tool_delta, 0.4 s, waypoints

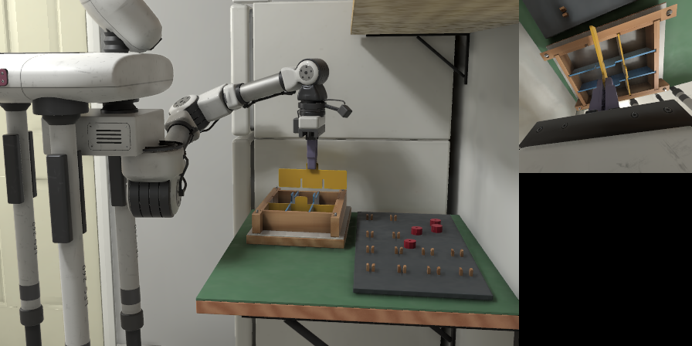R 128 259 1523, 1 100 0, -25 0 -97, 2. Base. Camera 1303, 0 18 98, 100 1 0

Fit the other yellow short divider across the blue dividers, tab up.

R478476523500499493498 B500500500
